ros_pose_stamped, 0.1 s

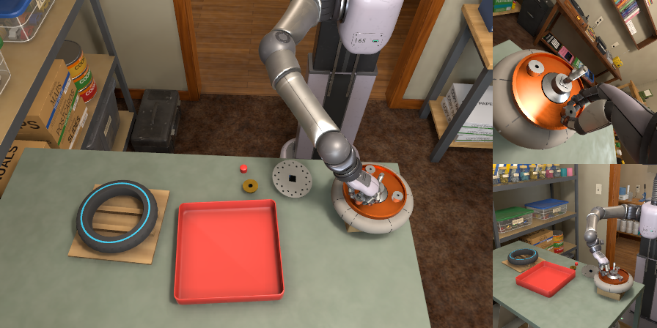R 601 -51 121, -1 -2 -100, 27 96 -2, 17, tips 14 24 104, 20 54 105, 5 54 105, -8 36 47. Base. Camera 1128 -301 984, -58 -3 -81, -5 100 0
pose: {position: {x: 0.6008, y: -0.0509, z: 0.1212}, orientation: {x: -0.137, y: -0.990, z: 0.008, w: 0.003}}
gripper: {position: 0.0173}
thumb: {thumb_x: 0.0136, thumb_y: 0.0245, thumb_z: 0.1040}
index: {index_x: 0.0195, index_y: 0.0545, index_z: 0.1048}
middle: {middle_x: 0.0045, middle_y: 0.0544, middle_z: 0.1050}
ring: {ring_x: -0.0083, ring_y: 0.0361, ring_z: 0.0467}
base: {forward: 0.0000, left: 0.0000, turn_left: 0.000}

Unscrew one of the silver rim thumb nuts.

pose: {position: {x: 0.6014, y: -0.0509, z: 0.1213}, orientation: {x: 0.032, y: -0.999, z: -0.001, w: -0.001}}
gripper: {position: 0.0036}
thumb: {thumb_x: 0.0126, thumb_y: 0.0260, thumb_z: 0.1036}
index: {index_x: 0.0195, index_y: 0.0535, index_z: 0.1038}
middle: {middle_x: 0.0045, middle_y: 0.0539, middle_z: 0.1045}
ring: {ring_x: -0.0082, ring_y: 0.0354, ring_z: 0.0474}
base: {forward: 0.0001, left: -0.0001, turn_left: -0.001}
